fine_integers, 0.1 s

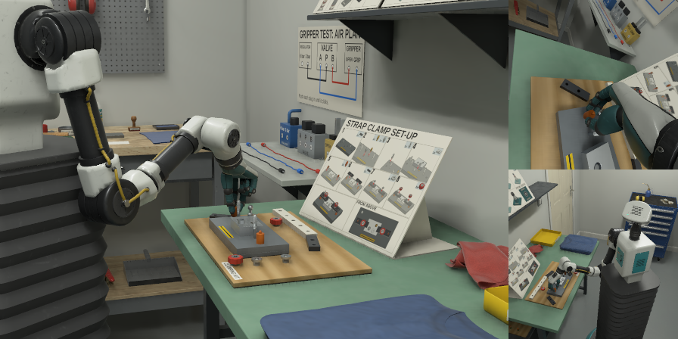R 461 -218 67, 0 0 -100, 96 27 0, 10, tips 14 34 124, 24 59 126, 6 59 125, -10 43 56, -22 41 51. Base. Camera -791 -1254 481, 77 60 -19, 61 -79 0
46129,-21818,6697,-18994,-25013,17,1005,1440,3391,12447,2358,5885,12570,590,5906,12497,-998,4282,5587,-2173,4149,5117,0,0,0

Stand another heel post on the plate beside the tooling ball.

46106,-21838,6106,-18997,-25016,8,0,1622,4478,12156,2230,5194,12332,581,5441,12305,-1013,4311,5562,-2110,4070,5144,2,5,3
